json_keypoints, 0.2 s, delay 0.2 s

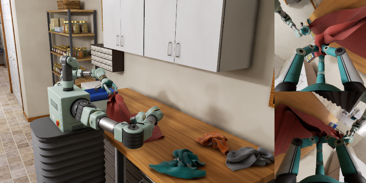R 354 -220 137, 0 87 -50, 0 50 87, 3, tips 0 -12 143, 7 3 143, -8 2 144. L 396 140 227, 1 -88 -47, 0 47 -88, 5, tips 0 8 145, 7 -8 145, -13 -2 144. Base. Camera -447 -1469 765, 53 80 -28, 84 -55 1
{"right": {"points": [354.0, -323.4, 196.9, 353.9, -225.2, 127.0, 353.9, -213.9, 146.6], "thumb": [0.0, -12.3, 143.1], "index": [6.9, 2.5, 142.8], "middle": [-8.1, 1.6, 144.1]}, "left": {"points": [395.1, 245.6, 283.1, 395.9, 145.8, 215.3, 395.9, 133.8, 237.7], "thumb": [0.0, 8.4, 144.9], "index": [6.8, -7.7, 145.1], "middle": [-13.3, -2.4, 144.0]}, "base": [0.0, 0.0, 0.000]}

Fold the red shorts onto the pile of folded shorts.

{"right": {"points": [371.1, -323.8, 183.0, 371.1, -230.0, 105.5, 371.1, -209.9, 140.3], "thumb": [0.0, 7.5, 130.5], "index": [-19.7, -11.8, 120.3], "middle": [20.7, -12.2, 119.6]}, "left": {"points": [423.6, 245.4, 257.9, 424.1, 150.7, 181.0, 424.2, 129.4, 220.0], "thumb": [0.0, -15.8, 128.2], "index": [-22.5, 12.6, 118.1], "middle": [17.0, 10.4, 121.1]}, "base": [0.1, 0.0, 0.000]}
